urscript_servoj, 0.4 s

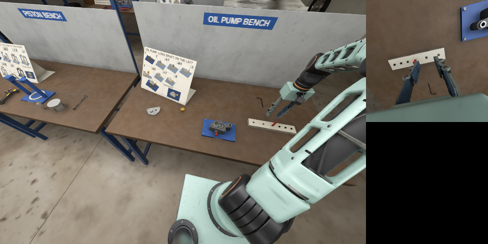R joints 39 38 17 86 -12 58 -21, 522 -252 147, -1 0 -100, -4 100 0, 46. Torso joints 396. Base. Camera -9 151 671, 56 13 -82, 22 -98 0
servoj([0.6742, 0.6570, 0.2953, 1.5070, -0.2118, 1.0168, -0.3591])
rq_move(170)
set_torso([0.396])
set_base([0.000, 0.000, 0.0000])

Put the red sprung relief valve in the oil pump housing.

servoj([0.7051, 0.8228, 0.2558, 1.3281, -0.2235, 1.0175, -0.4117])
set_base([0.000, 0.000, -0.0001])
